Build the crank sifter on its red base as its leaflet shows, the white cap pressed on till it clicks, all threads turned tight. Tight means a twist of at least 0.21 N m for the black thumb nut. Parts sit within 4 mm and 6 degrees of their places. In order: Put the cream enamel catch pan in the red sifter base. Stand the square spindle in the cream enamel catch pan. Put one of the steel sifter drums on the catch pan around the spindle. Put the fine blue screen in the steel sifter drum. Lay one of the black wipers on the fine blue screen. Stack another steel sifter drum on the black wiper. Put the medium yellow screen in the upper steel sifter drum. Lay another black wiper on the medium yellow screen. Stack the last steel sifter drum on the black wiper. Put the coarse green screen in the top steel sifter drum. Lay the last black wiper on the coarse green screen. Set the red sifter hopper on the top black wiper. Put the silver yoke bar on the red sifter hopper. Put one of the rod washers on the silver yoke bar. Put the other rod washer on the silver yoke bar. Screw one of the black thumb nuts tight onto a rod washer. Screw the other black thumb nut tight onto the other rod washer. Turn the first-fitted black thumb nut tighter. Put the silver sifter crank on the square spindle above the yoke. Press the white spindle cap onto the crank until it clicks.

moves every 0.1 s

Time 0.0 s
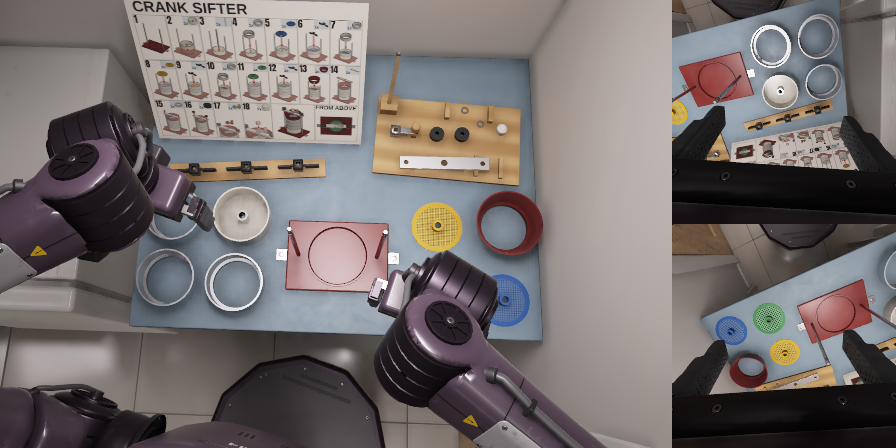C576 R527686264500600500406500535111e573620204 L445678298500600500406500535110e389613247

R500500499 L500499499
R500498499 L500498498
R500492498e500493501 L500493498e501493502
R500486498e500486501 L500486499e501486502
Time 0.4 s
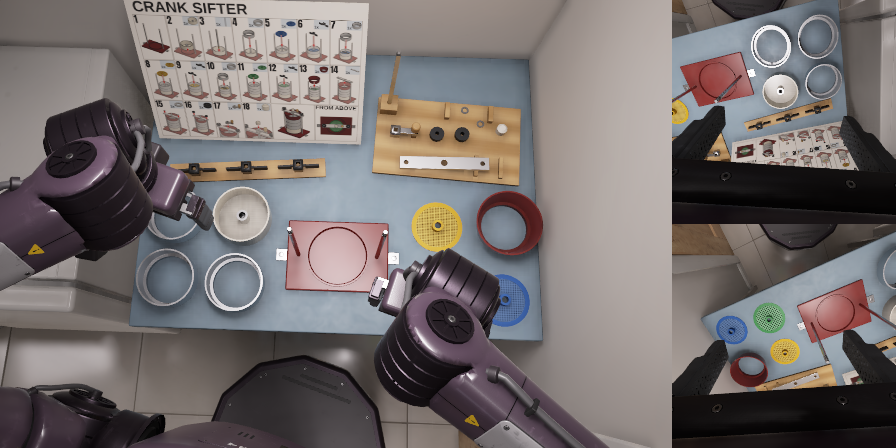C576 R527684264500600500406500535111e573618204 L445676298500600500406500535110e389612247

R500481498e500481501 L500480499e502481501
R500476498e498479501 L500476498e504478500
R500474499e497478501 L500474498e504477499
R500478499e499479501 L500477499e503479501
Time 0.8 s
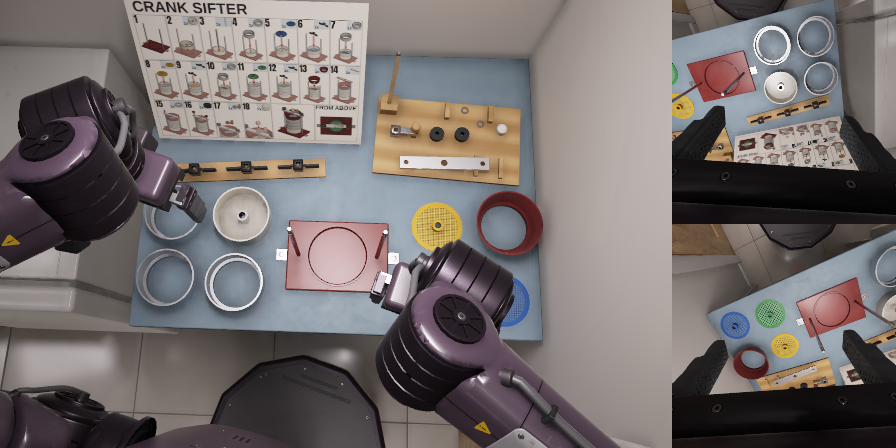C576 R527674264500600500406500535111e573609204 L445665298500600500406500535110e390603246

R500481499e500480502 L500480499e501480502
R500479499e499480502 L500479499e501479501
R500478499e499479501 L500479499e502479501
R499479498e500480501 L500480498e501480502
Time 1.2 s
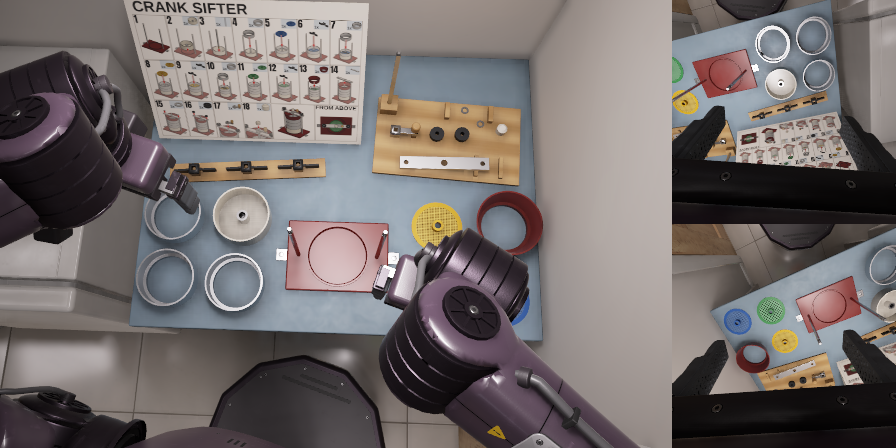C576 R527664264500600500406500535111e572600204 L445656298500600500406500535110e390594246

R499481498e500481502 L500481498e501480502
R500481498e500481502 L500480498e501480502
R501481499e500481501 L500480499e501480502
R500480499e500480501 L500480499e501480502
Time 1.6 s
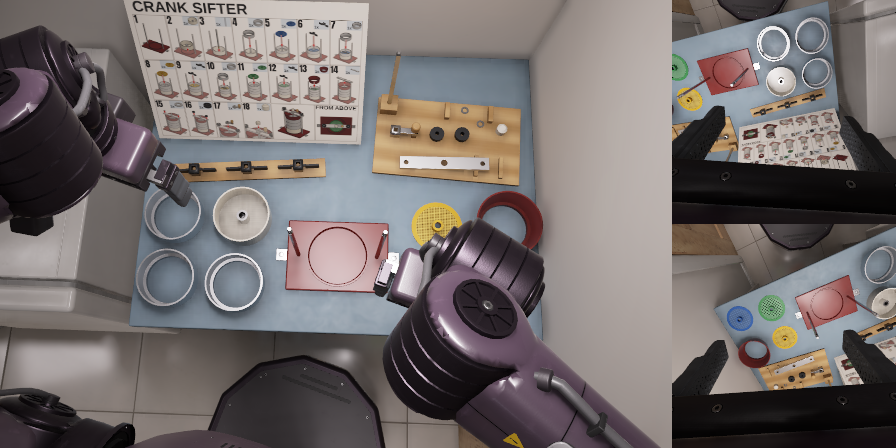C576 R527656264500600500406500535111e573591204 L445648298500600500406500535110e390585246

R500480499e500480502 L500481499e501480502
R500484498e502482502 L500484498e499482504
R500491498e502488502 L499490498e498488504
hold
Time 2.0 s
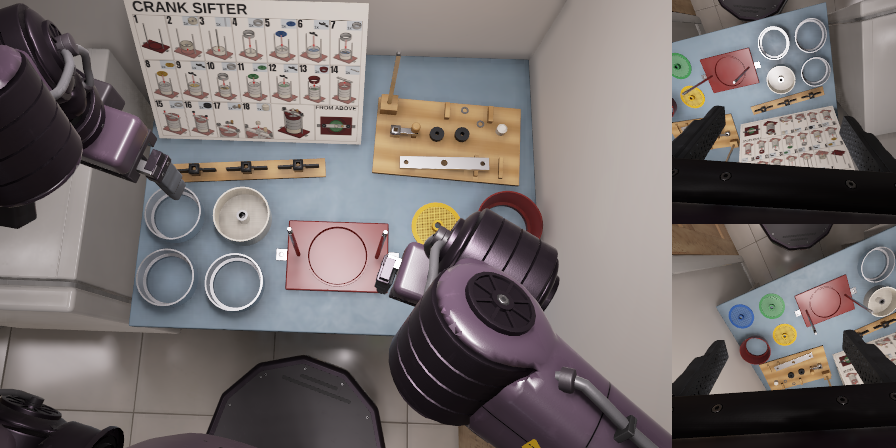C576 R527650264500600500406500535111e573584204 L445642298500600500406500535110e389577247

hold
hold
hold
hold
B500501498
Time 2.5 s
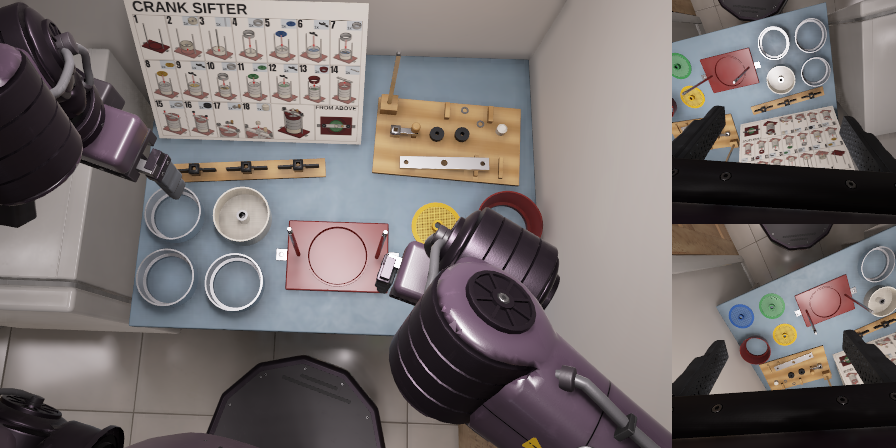C576 R528650264500600500406500535111e573584204 L445642298500600500406500535110e389577247

B500505489
B501511474
L499500499 B502516460
B502521448
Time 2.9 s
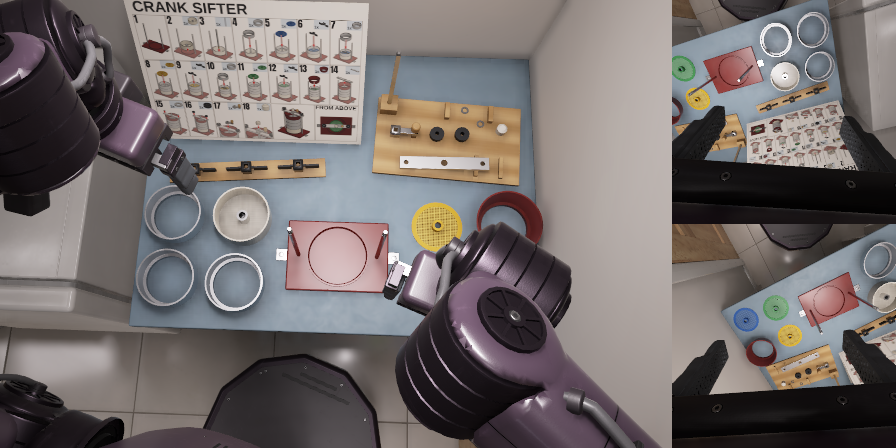C576 R529650261500600500409499542111e570584198 L450642301500600500409500542110e389577254

B502526439
B503528433
B504529430
B504529430
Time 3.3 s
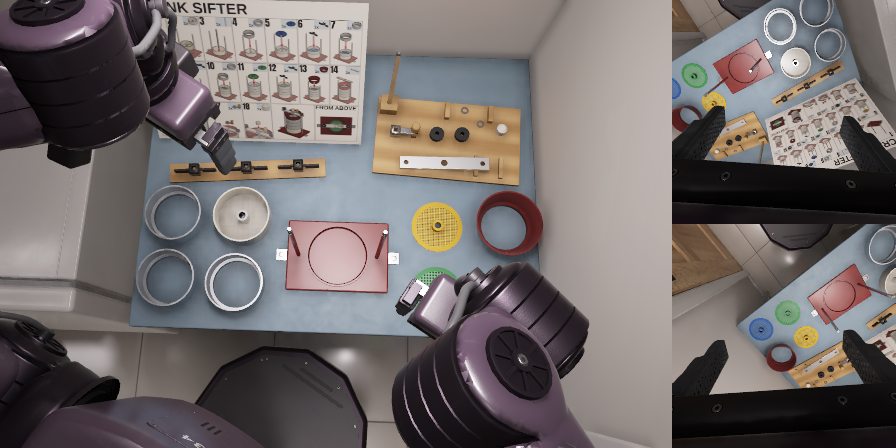C576 R531650254500600500419500559111e559584184 L461642309500600500419500559110e393577275

B503527435
B502524442
B502519452
B502514465
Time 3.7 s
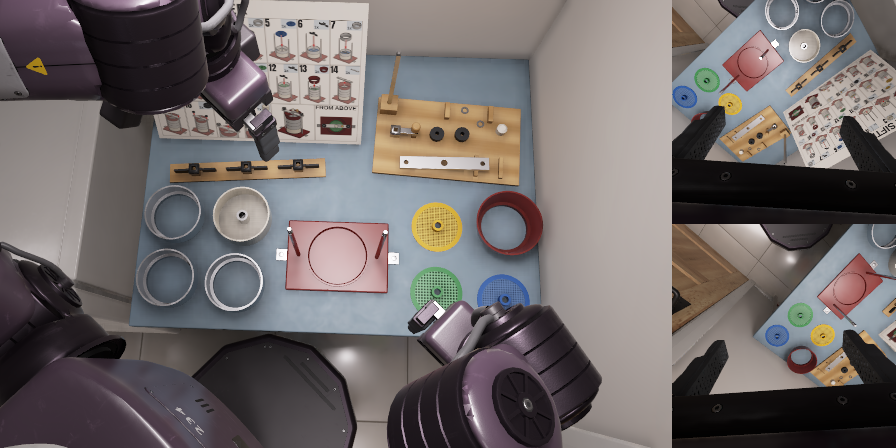C576 R532650248500600500430500572111e547584173 L473642314500600499430500572110e401577293

B501509479
hold
hold
L497506499500504500460e500500500 B500500500
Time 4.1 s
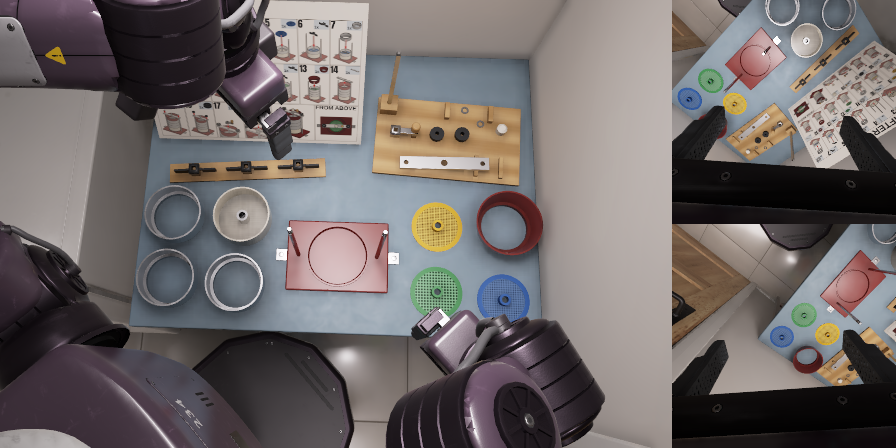C576 R532650246500600500434500575111e544584171 L477642315500600500434500575110e402577296

L493516502499510501460
L487529507498521503460
L483540512498531504500
L483544512499537505460
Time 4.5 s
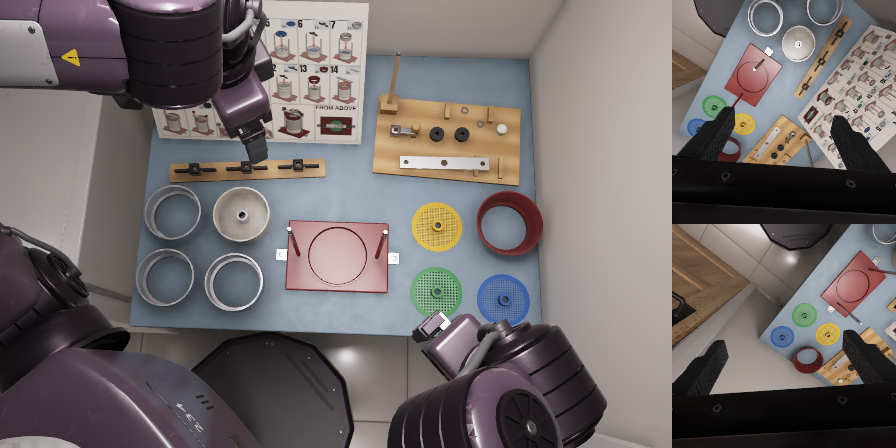C576 R533650245500600500434500575111e544584171 L472655318495600498461500592084e401580300

L484542511499540505460
L485538509500541506460e508504511
L486536507501541506500e508509516
L488535507502541506500e508510517
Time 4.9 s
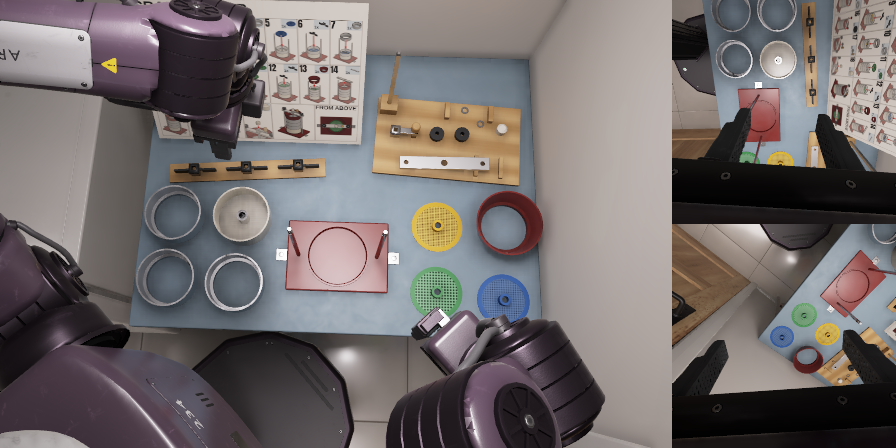C576 R533650246500600500434500575111e544584171 L465673323486599503523500597054e403583305

L489534509503542505500e507508514
L490533509504542505500e504512516
L490532509504541504500e502512514
L491531508505541503500e498513512
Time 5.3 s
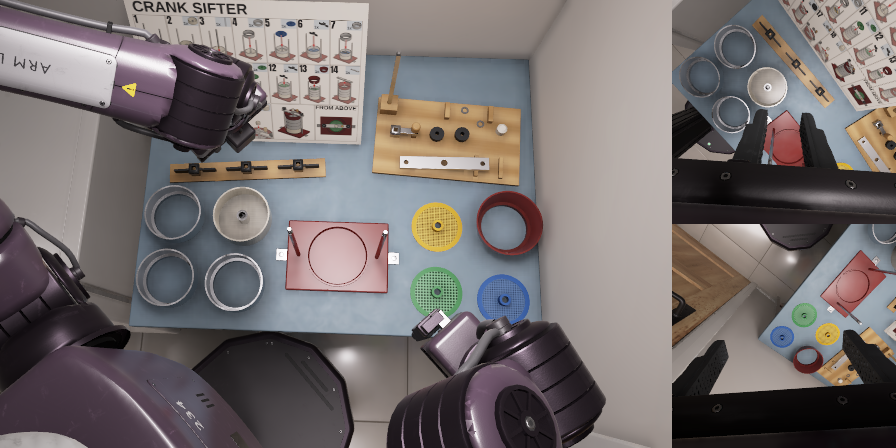C576 R533650246500600500434500575111e544584171 L461689328485597517577500564030e404588312

L493530507506541503500e493520517
L494530507506541502500
L494531508506542501500
L495531507507542500500
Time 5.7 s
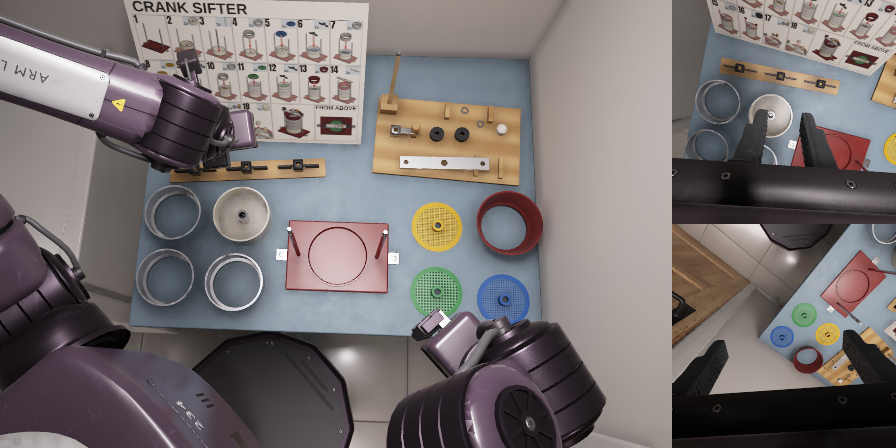C576 R533650245500600500434500575111e544584171 L458703331498595531600500505030e398597318

L496530506507541499500
L497527504505536498500
L497525502504533498500e468519491
L498525501504532498500e480503488
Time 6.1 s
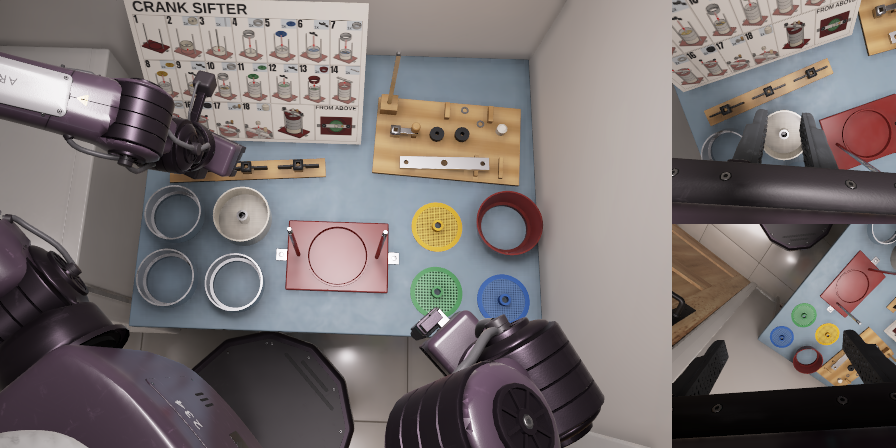C576 R532650246500600500434500575111e544584171 L457715334517593534590499456030e383609317

L498526501504533497500e489497490
L498528502504535496500e495498495
L497532503504537495500
L496536502503540494500
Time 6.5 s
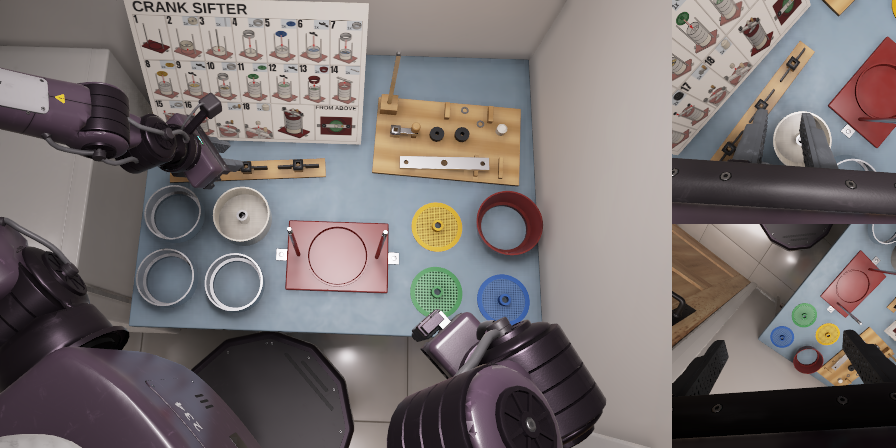C576 R533650245500600500434500575111e544584171 L457727335537589525556500417030e380609315

L495540501502542494500
L495543499501542494500
L496546498500540494500
L497546497500536495500
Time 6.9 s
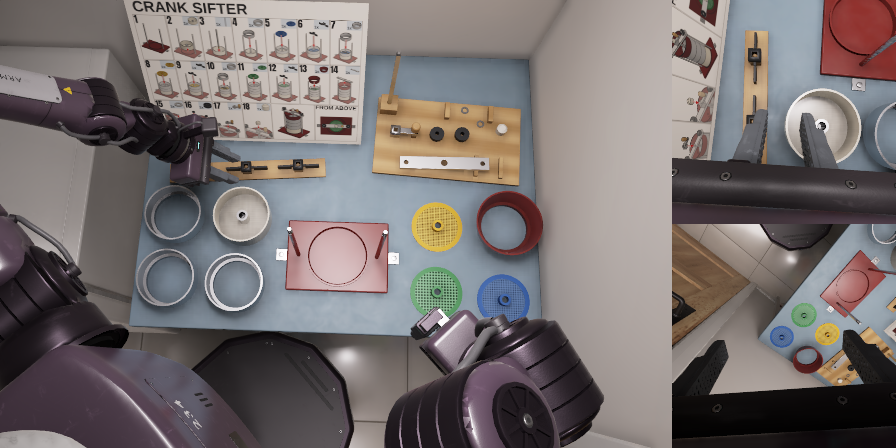C576 R532650246500600500434500575111e544583171 L455749335554584493488500401030e378627321

L499535496500525496500
L501521496499515498500
L501509497500507500500
L500502498
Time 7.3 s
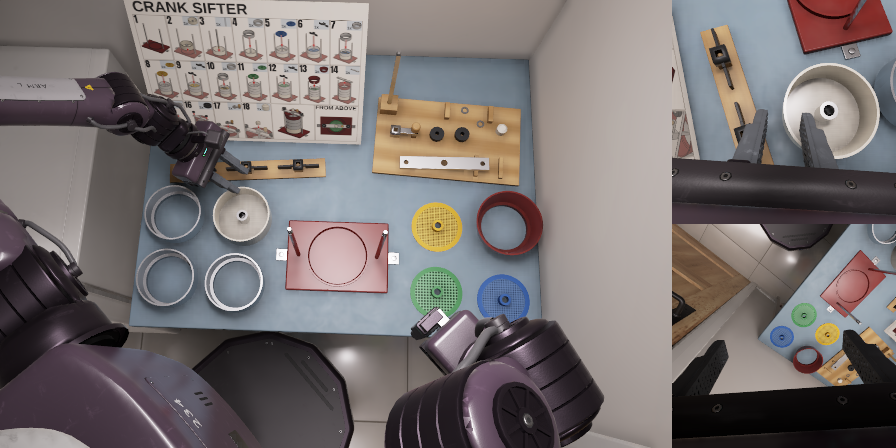C576 R532650246500600500434500575111e544584170 L455761334553582478462500407030e376646321

hold
hold
hold
hold
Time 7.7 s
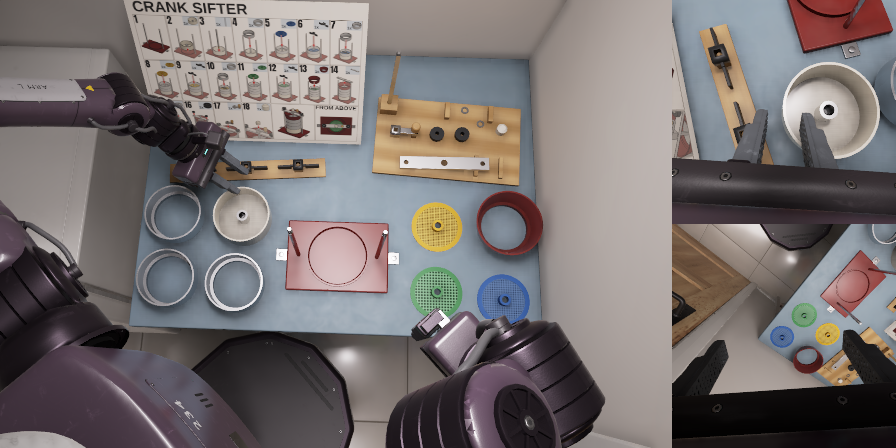C576 R532650246500600500434500575111e544584171 L455761334553582478462500407030e376646321

hold
L500498498
hold
L499498498
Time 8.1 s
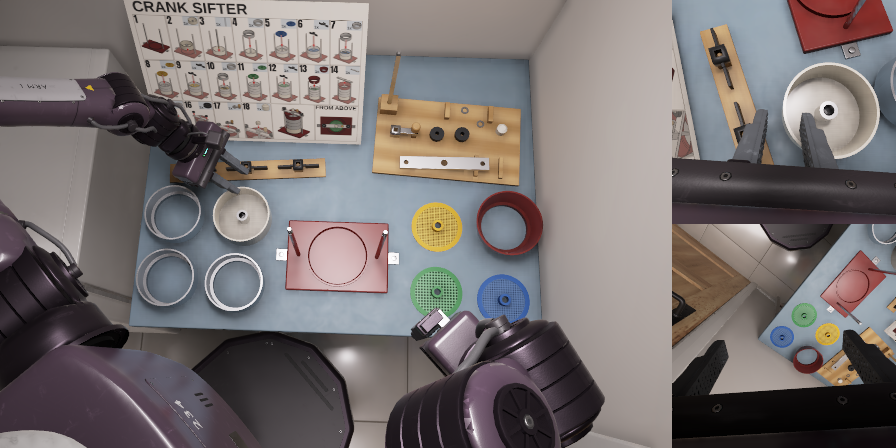C576 R532650246500600500434500575111e544584171 L455760334553582479462500407030e376645321

hold
hold
L504505497
L508511495
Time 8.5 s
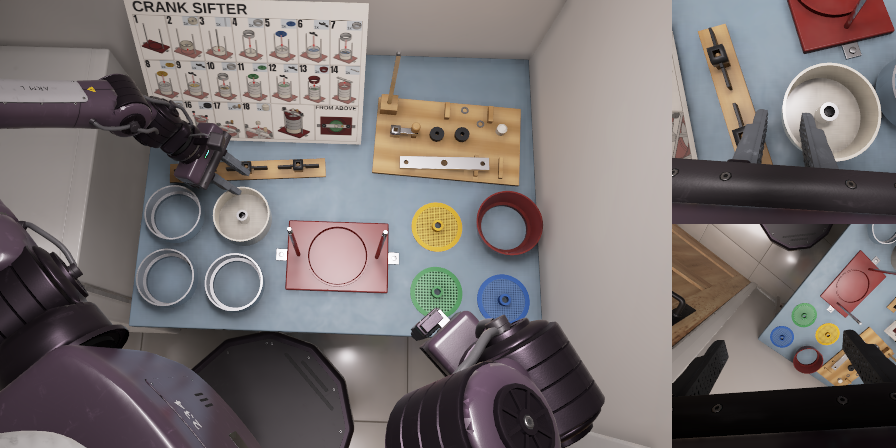C576 R532650246500600500434500575111e544584171 L456762334553582479462500407030e375647321

L511516494
L513519494
L511514495
L506508496
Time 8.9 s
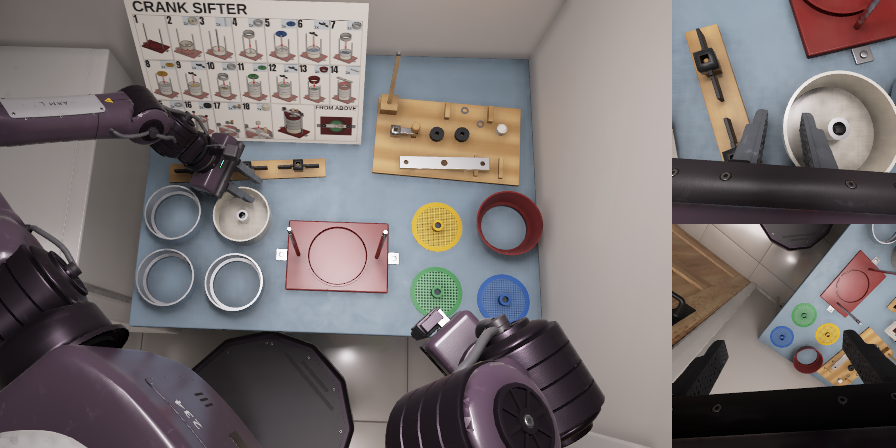C576 R532650246500600500434500575111e544584171 L460769332553582478462500407030e376659318

L502503497
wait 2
L500499498500500500470
hold
L500499499
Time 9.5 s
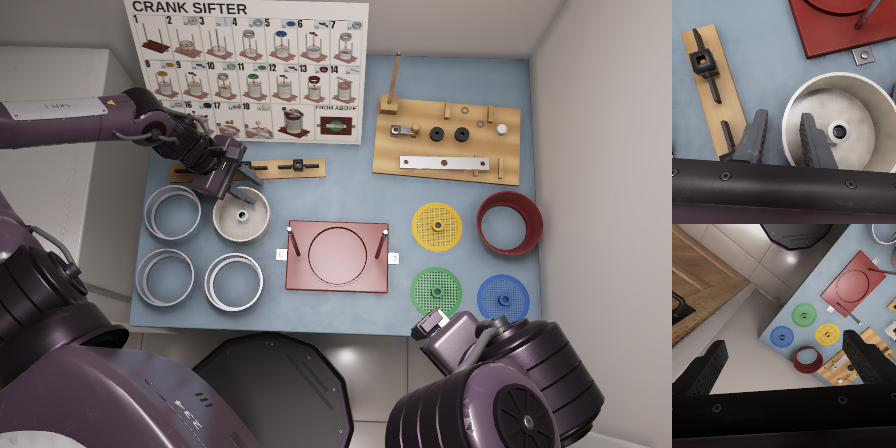C576 R532650246500600500434500575111e544584171 L461770332553582478462500407030e376661318

hold
hold
hold
hold
hold
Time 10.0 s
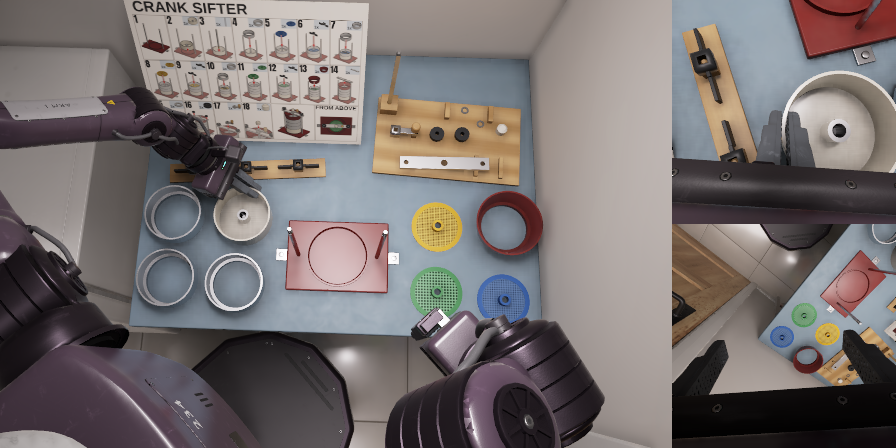C576 R532650246500600500434500575111e544584171 L461770332553582479462500407004e376661318

L499495498
L499489498
L504483500
L511478502500501499500
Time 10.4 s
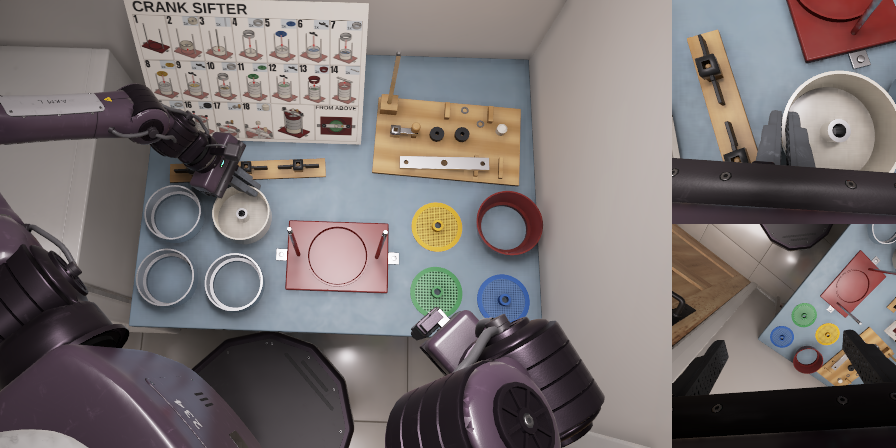C576 R532650246500600500434500575111e544584171 L462766332553582479462500407004e376657319

L523477504
L538480505500502500500
L548484503
L553486500500503500500
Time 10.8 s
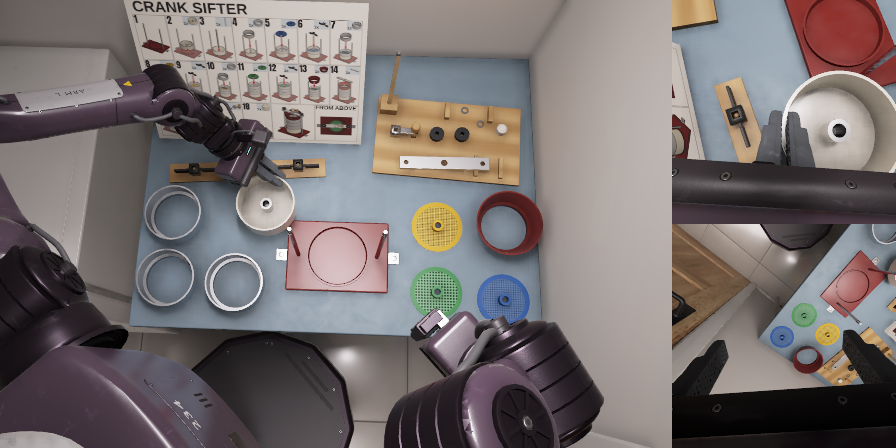C576 R532650246500600500434500575111e544584171 L477758334553582478460500408004e381665320

L554489494500505500500
L553492487500505500500
L548496478500505500500
L540500469500505500500
